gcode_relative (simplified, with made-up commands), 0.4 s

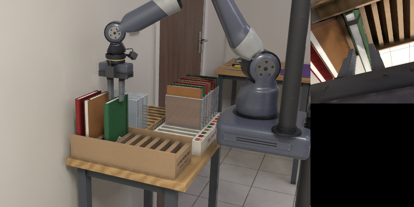R 504 224 216, 0 0 -100, -100 0 0, 28. Base. Camera -142 1338 564, 39 -88 -28, -91 -41 2

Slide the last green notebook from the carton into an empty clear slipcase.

G91 G1 X0.2 Y0.1 Z-15.5 A-0.1 B-0.3 C0.0 S12.4
